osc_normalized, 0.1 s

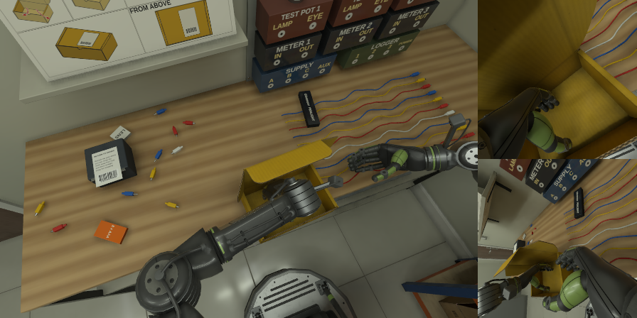R 432 -209 962, -13 98 -12, 83 4 -56, 69, tips 15 5 125, 21 89 125, 4 89 125, -12 90 122, -27 90 109. L 438 -10 830, -32 -2 -95, -95 -3 32, 70, tips 14 -4 125, 21 -89 125, 4 -90 125, -12 -90 121, -27 -91 109. Base. Camera 309 168 1539, 41 -13 -90, -34 -94 -1

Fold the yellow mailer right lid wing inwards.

[0.018, -0.017, -0.022, 0.000, -0.098, 0.061, -0.45, 0.000, 0.000, 0.000, 0.000, 0.000, 0.000, 0.000, 0.000, 0.000, 0.000, 0.000, 0.000, 0.000, 0.000, 0.000, -0.003, 0.000, 0.000, -0.002, 0.005, 0.001, -0.53, 0.000, 0.000, 0.000, 0.000, 0.000, 0.000, 0.000, 0.000, 0.000, 0.000, 0.000, 0.000, 0.000, 0.000, 0.000, 0.000, 0.000, 0.000]
